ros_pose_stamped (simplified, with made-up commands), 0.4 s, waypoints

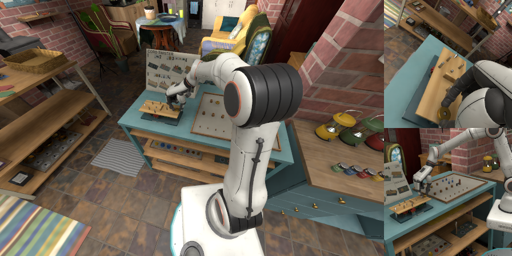R 618 183 95, 1 0 -100, 46 89 0, 9, tips 15 46 176, 27 89 179, 10 63 99, -14 59 88, -31 57 79. Base. Head -6 51. Camera 17 149 645, 62 -6 -78, -10 -100 0
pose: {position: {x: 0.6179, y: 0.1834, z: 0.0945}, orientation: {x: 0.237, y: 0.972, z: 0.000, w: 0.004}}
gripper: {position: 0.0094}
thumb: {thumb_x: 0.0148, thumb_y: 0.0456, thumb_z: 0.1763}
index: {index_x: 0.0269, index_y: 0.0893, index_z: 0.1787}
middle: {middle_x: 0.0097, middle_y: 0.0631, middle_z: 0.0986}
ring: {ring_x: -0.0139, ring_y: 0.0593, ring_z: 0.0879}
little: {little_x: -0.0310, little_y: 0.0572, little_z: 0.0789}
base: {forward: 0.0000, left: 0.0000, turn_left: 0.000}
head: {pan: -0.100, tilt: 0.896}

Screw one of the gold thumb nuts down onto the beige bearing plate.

pose: {position: {x: 0.6178, y: 0.1831, z: 0.0946}, orientation: {x: 0.237, y: 0.971, z: -0.001, w: 0.004}}
gripper: {position: 0.0151}
thumb: {thumb_x: 0.0216, thumb_y: 0.0398, thumb_z: 0.1766}
index: {index_x: 0.0223, index_y: 0.0943, index_z: 0.1789}
middle: {middle_x: 0.0097, middle_y: 0.0631, middle_z: 0.0978}
ring: {ring_x: -0.0140, ring_y: 0.0593, ring_z: 0.0882}
little: {little_x: -0.0302, little_y: 0.0572, little_z: 0.0781}
head: {pan: -0.101, tilt: 0.895}
